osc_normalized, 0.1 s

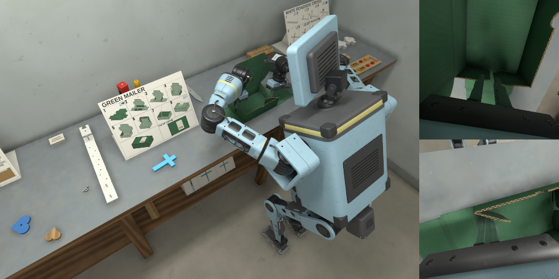R 483 -99 42, -8 25 -97, 1 97 25, 0. L 532 116 73, 3 0 -100, -99 10 -3, 22. Base. Camera -228 815 1053, 51 -35 -78, -57 -82 0

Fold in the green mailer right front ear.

[0.046, -0.109, 0.002, -0.038, -0.012, -0.004, 1.00, 0.000, 0.000, 0.000, 0.000, 0.000, 0.000, 0.53, 0.000, 0.000, 0.000]
